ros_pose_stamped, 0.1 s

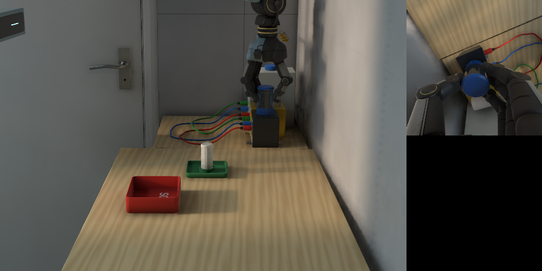R 908 260 153, 1 0 -100, -94 34 -1, 43, tips 0 -32 176, 30 22 176, 0 35 178, -30 16 174. Base. Camera 951 -1757 585, -11 96 -27, 99 12 0
pose: {position: {x: 0.9081, y: 0.2605, z: 0.1525}, orientation: {x: -0.576, y: 0.818, z: -0.001, w: 0.004}}
gripper: {position: 0.0435}
thumb: {thumb_x: 0.0000, thumb_y: -0.0319, thumb_z: 0.1756}
index: {index_x: 0.0303, index_y: 0.0223, index_z: 0.1758}
middle: {middle_x: 0.0000, middle_y: 0.0349, middle_z: 0.1782}
ring: {ring_x: -0.0303, ring_y: 0.0158, ring_z: 0.1740}
base: {forward: 0.0000, left: 0.0000, turn_left: 0.000}

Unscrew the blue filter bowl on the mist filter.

pose: {position: {x: 0.9035, y: 0.2604, z: 0.1532}, orientation: {x: -0.732, y: 0.681, z: 0.002, w: 0.003}}
gripper: {position: 0.0283}
thumb: {thumb_x: 0.0000, thumb_y: -0.0055, thumb_z: 0.1660}
index: {index_x: 0.0303, index_y: 0.0146, index_z: 0.1733}
middle: {middle_x: 0.0000, middle_y: 0.0117, middle_z: 0.1723}
ring: {ring_x: -0.0303, ring_y: 0.0151, ring_z: 0.1737}
base: {forward: 0.0001, left: 0.0000, turn_left: 0.000}
